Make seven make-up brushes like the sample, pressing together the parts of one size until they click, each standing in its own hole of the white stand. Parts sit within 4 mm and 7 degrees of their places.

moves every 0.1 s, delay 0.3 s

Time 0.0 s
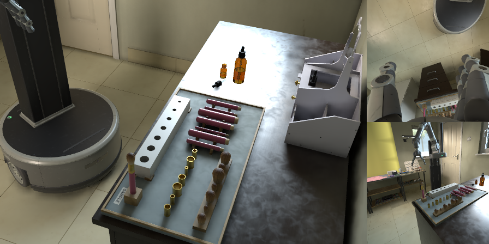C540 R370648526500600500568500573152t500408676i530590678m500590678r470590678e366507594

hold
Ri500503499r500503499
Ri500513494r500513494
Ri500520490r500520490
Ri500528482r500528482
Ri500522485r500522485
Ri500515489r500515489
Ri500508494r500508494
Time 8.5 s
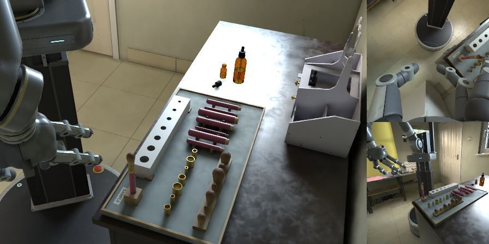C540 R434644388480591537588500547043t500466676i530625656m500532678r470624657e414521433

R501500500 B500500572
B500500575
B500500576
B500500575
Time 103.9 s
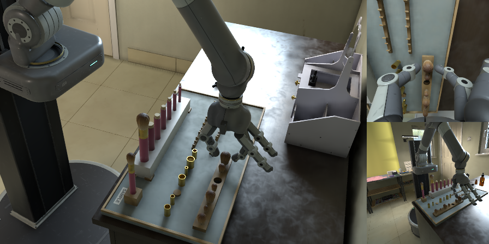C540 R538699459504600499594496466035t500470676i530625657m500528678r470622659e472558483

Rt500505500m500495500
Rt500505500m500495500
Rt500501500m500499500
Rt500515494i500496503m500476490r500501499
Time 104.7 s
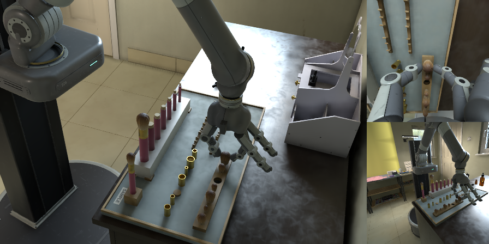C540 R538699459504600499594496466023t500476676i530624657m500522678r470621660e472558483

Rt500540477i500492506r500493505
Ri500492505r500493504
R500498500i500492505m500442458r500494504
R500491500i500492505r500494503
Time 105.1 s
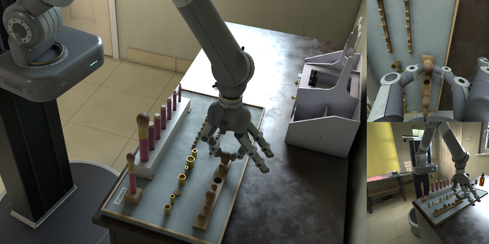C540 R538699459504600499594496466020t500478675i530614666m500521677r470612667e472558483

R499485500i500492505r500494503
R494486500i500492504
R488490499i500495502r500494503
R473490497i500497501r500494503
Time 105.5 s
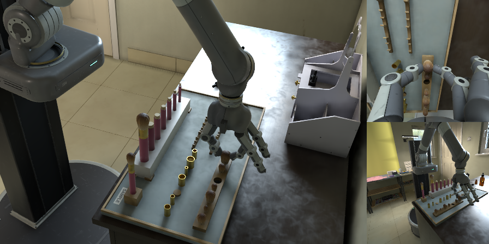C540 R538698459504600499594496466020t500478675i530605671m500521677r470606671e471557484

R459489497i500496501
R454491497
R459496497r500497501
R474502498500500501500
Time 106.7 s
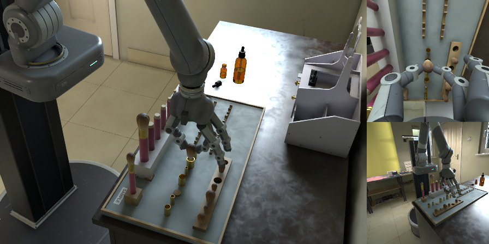C540 R513691457503600499594496466020t500478675i530594676m500521677r470594676e455545484

R500506500
R499508500
R499509500
R499509500
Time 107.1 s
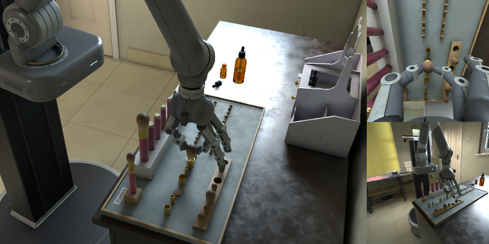C540 R513692457503600499594496466020t500478675i530594676m500521677r470594676e456545484

R499509500501500500500
R499508500
R499506500500500500500
hold
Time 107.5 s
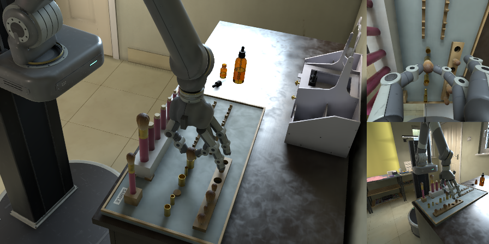C540 R513695457504600499594496467019t500478674i530594676m500521677r470594676e457547483

hold
R499497501
R499489501
R498485501
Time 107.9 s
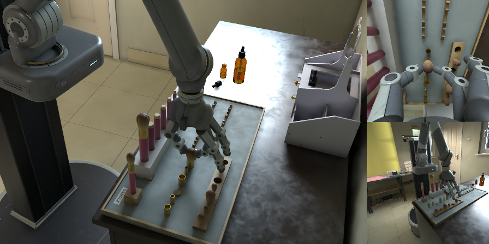C540 R513695457504600499594496467019t500478674i530594676m500521677r470594676e457547483

R495484501
R488477502
R481466504
R475456506
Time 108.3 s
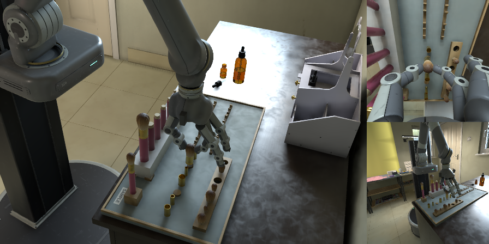C540 R512691457504600499594496467019t500478674i530594676m500521677r470594676e455545484

R470453507
R467454507
R466457507
R468469506
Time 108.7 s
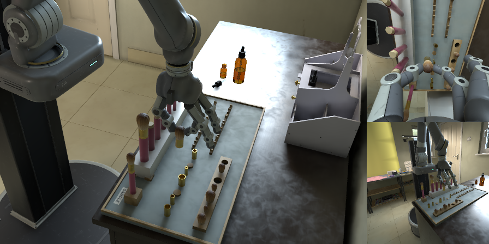C540 R502672460505600499594495467019t500478674i530594676m500521677r470594676e435534492

R473483505
R483495503
R491501501
R496503500
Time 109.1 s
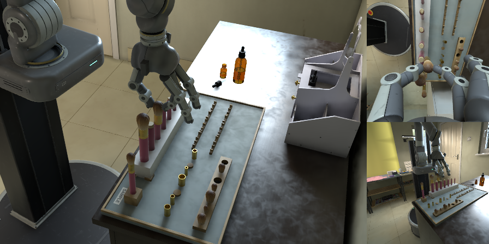C540 R488658462505600499594495467019t500478674i530594676m500521677r470594676e415530500

hold
hold
hold
hold
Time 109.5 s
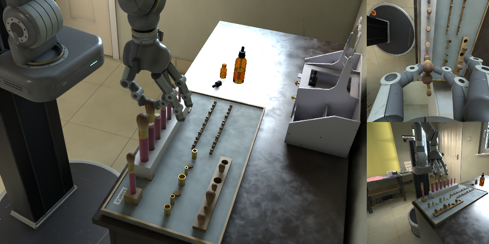C540 R485659463504600499594496467019t500478674i530594676m500521677r470594676e413530501

R500502500
R500503499
R499506499501500499500
R499508499
R499508499
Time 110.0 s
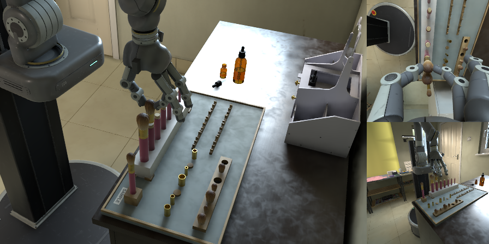C540 R485659463504600499594496467019t500478674i530594676m500521677r470594676e414530501

R500508499
R499509500
R499510500
hold
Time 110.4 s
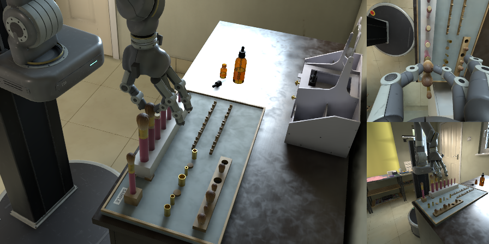C540 R485661462505600500594495467019t500478674i530594676m500521677r470594676e415530500

R499510501501500501500
hold
hold
R499508500
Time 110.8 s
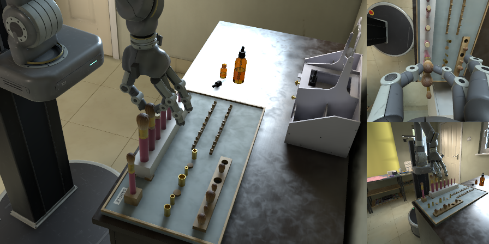C540 R485661462506600500594494466019t500478674i530594676m500521677r470594676e415530500

R499505500
R499501500
R499497500
R500495500
R500494500
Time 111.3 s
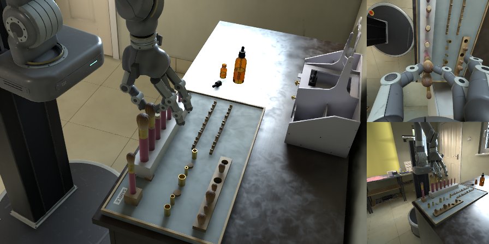C540 R485661462506600500594495466019t500478674i530594676m500521677r470594676e415530500

R500496500
hold
hold
hold
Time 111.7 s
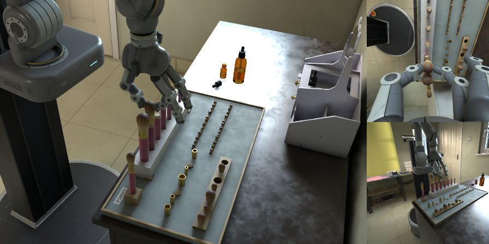C540 R485660462505600500594495466019t500478674i530594676m500521677r470594676e414530500

hold
R500502500
R500503501
R500505501499500500500
R500507500
R500508500
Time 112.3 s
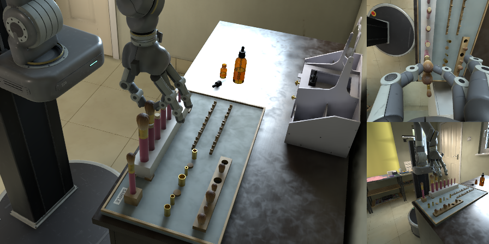C540 R485659462505600500594496466019t500478674i530594676m500521677r470594676e414530500

R500507500
R499505500
R499503500
R500502500
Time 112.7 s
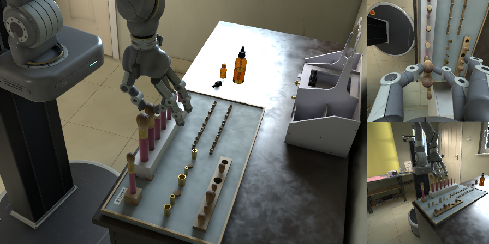C540 R485662462505600500594495467019t500478674i530594676m500521677r470594676e416530500

hold
hold
R500500500
hold
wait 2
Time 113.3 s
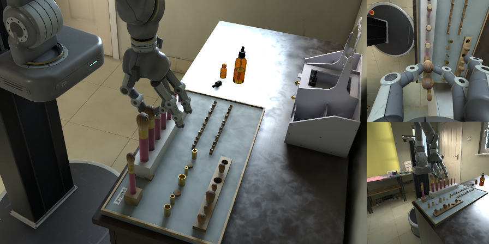C540 R485664462505600500594495467019t500478674i530594676m500521677r470594676e416530499

Rt500534482m500448467
Rt500515494m500475490
Rt500499500m500500501
Rt500498500m500501500
Rt500497500m500502500
Rt500497500m500503500
Rt500497500i500502499m500503500r500502499
Rm500503500
Rt500498500i500511495r500511494
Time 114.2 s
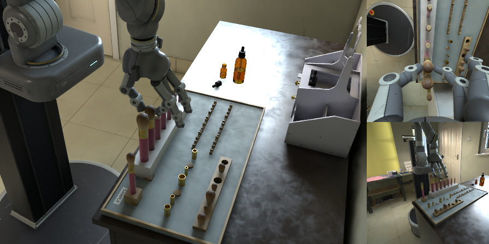C540 R485663462505600500594495467026t500475675i530594676m500524678r470594676e416530499

Rt500498501i500519490r500517491
Rt500498501i500517490m500501500r500517490
R500494497t500498501i500516489m500501500r500516490
R499486494i500513490r500514490
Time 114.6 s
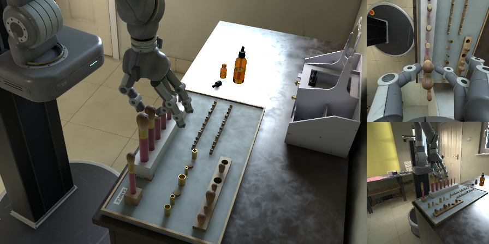C540 R485664462505600500594495467031t500472675i530600673m500527678r470600674e416530499

R499475489t500499500r500510492
R502466483t500499500i500506495r500505495
R510474478500500501500r500503497
R518490476r500505496
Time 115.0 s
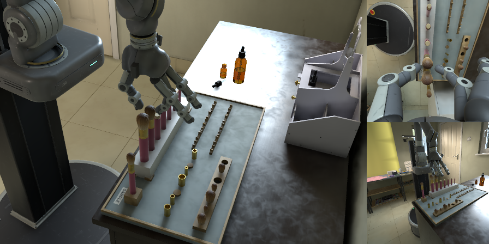C540 R485659460505600500594495466034t500471676i530620660m500528678r470621661e415530500

R528510474r500505496
R534526474499500501500r500504496
R536536474r500501499
R536540475r500501499
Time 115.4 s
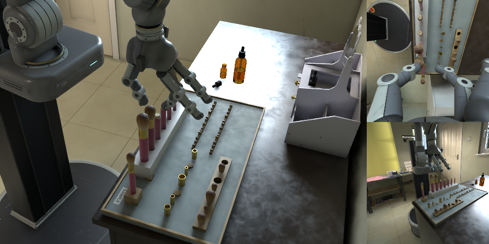C540 R492652449504600500594496466035t500470676i530624657m500528678r470624658e420531496

R534541475r500503497
R533541475
R532542475
R532542475
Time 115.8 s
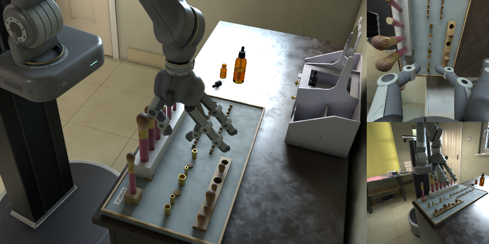C540 R506667439503600499594497467035t500470676i530624657m500528678r470622659e438536487

R528539479
R522536484
R514527490r500504496
R507517496
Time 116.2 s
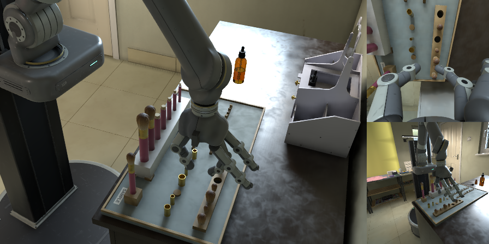C540 R520685428502600499594498466035t500470676i530624657m500528678r470622659e457549474

R502508499
hold
R500500500500500500500
hold
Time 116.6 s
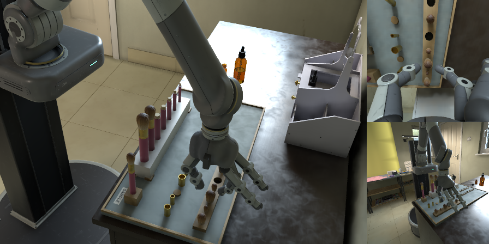C540 R525695424503600499594497467035t500470676i530624657m500528678r470622659e466558468

hold
hold
R500502500t500501500m500498500r500502498
R500505500t500507498i500496503m500489497r500500499
R500508499t500503499i500500501m500495499r500502498
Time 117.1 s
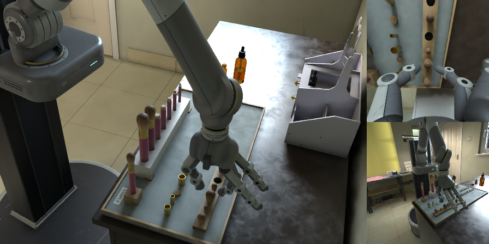C540 R525695424503600499594497467035t500470676i530624657m500528678r470622659e466559468

R500509499t500509498i500496504m500487496r500500499
R500508500t500498501i500502498m500505502r500505496
R500505500
Rt500495502i500503497m500509503r500508493
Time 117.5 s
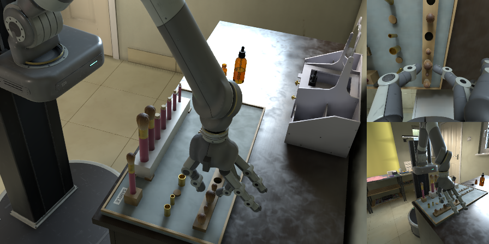C540 R525698424503600499594497467024t500473675i530623658m500521676r470619662e467560467

R500501500t500497501r500505496
Rm500502500
hold
Rt500504500m500495500
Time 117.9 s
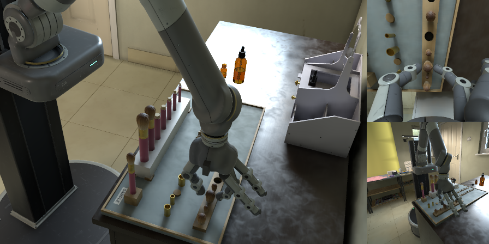C540 R526700424503600499594497466029t500472676i530624657m500525678r470622659e467561467

Rt500505500
Rt500505500m500495500
Rt500505500m500494500
Rt500505500m500494500
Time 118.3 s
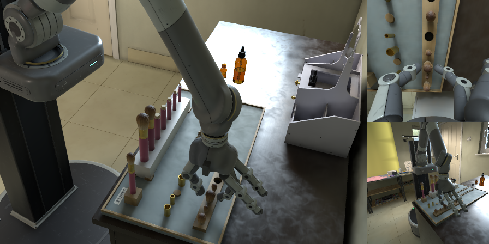C540 R526700424503600499594497467029t500473676i530625656m500525678r470625657e468561467

Rt500502500m500498500
Rt500515494i500497503m500476490r500497503
Rt500531485i500494505m500455473r500493506
Rt500542475i500493506m500442456r500493506
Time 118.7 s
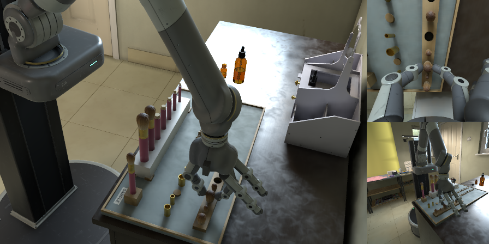C540 R526700424503600499594497467021t500477676i530625656m500521679r470625657e468561467

Ri500492506r500492506
Ri500492506m500442457r500492506
Ri500492506r500492506
Ri500492505r500492505
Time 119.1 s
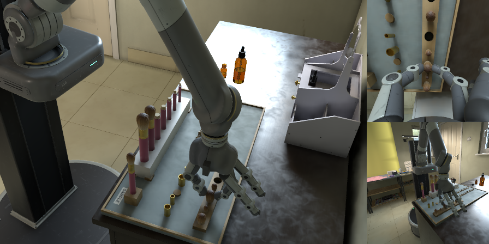C540 R526700424503600499594497467016t500479675i530619661m500519678r470619662e468561467

R500498500i500492505r500492505
R500491500i500492505r500492505
R499485500i500492505r500492505
R496486503i500492505r500493504
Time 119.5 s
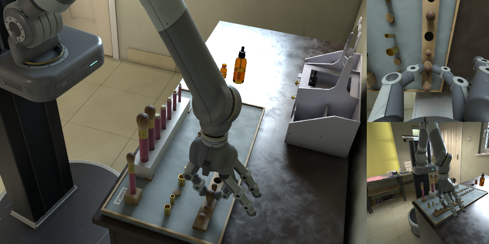C540 R526700424503600499594497466016t500480675i530608669m500519678r470608670e467561467

R490491508i500492504
R480490518
R470488527
R466491530i500497501r500498501
